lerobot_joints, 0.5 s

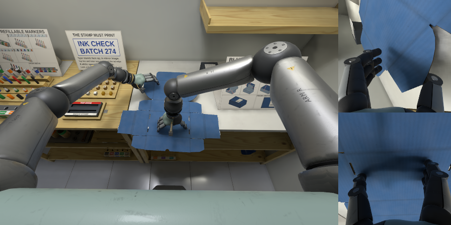R joints 92 8 -119 95 -60 -6 87, 483 -9 18, 9 1 -100, 1 100 1, 126, tips 0 -77 145, 23 73 147, 0 74 147, -23 74 147. L joints 68 27 -81 47 -40 23 47, 755 114 62, 34 -68 -65, -29 58 -76, 60, tips 0 40 145, 23 -38 147, 0 -38 147, -23 -38 147. Torso joints 754. Base. Head 1 55. Camera 125 2 670, 57 1 -82, 1 -100 0
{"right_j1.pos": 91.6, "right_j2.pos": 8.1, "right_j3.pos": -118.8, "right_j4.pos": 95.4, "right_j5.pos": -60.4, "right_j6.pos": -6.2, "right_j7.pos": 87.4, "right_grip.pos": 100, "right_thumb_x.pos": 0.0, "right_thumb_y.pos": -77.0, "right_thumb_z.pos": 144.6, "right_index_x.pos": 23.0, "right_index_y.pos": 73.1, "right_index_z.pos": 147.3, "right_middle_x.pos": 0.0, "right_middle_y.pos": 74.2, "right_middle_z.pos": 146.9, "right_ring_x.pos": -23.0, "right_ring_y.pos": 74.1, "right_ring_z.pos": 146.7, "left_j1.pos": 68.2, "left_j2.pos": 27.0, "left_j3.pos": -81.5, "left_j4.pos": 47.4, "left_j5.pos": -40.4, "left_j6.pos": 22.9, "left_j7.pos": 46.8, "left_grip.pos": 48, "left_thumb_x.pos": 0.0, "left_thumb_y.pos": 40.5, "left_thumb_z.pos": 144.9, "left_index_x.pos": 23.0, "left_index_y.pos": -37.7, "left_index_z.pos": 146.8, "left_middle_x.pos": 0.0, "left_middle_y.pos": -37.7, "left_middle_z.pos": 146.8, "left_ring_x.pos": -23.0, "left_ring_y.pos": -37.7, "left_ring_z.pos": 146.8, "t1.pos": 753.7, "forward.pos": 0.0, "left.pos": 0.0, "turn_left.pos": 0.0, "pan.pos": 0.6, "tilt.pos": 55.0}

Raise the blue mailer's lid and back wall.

{"right_j1.pos": 91.2, "right_j2.pos": 5.1, "right_j3.pos": -120.5, "right_j4.pos": 83.3, "right_j5.pos": -59.9, "right_j6.pos": 4.3, "right_j7.pos": 79.3, "right_grip.pos": 94, "right_thumb_x.pos": 0.0, "right_thumb_y.pos": -70.8, "right_thumb_z.pos": 147.3, "right_index_x.pos": 23.0, "right_index_y.pos": 68.0, "right_index_z.pos": 149.6, "right_middle_x.pos": 0.0, "right_middle_y.pos": 73.2, "right_middle_z.pos": 146.9, "right_ring_x.pos": -23.0, "right_ring_y.pos": 73.6, "right_ring_z.pos": 146.8, "left_j1.pos": 70.3, "left_j2.pos": 30.4, "left_j3.pos": -82.6, "left_j4.pos": 54.0, "left_j5.pos": -37.4, "left_j6.pos": 21.5, "left_j7.pos": 40.8, "left_grip.pos": 47, "left_thumb_x.pos": 0.0, "left_thumb_y.pos": 39.4, "left_thumb_z.pos": 144.9, "left_index_x.pos": 23.0, "left_index_y.pos": -37.8, "left_index_z.pos": 146.9, "left_middle_x.pos": 0.0, "left_middle_y.pos": -37.8, "left_middle_z.pos": 146.9, "left_ring_x.pos": -23.0, "left_ring_y.pos": -37.8, "left_ring_z.pos": 146.9, "t1.pos": 752.3, "forward.pos": 0.2, "left.pos": 0.0, "turn_left.pos": 0.0, "pan.pos": 0.7, "tilt.pos": 55.0}
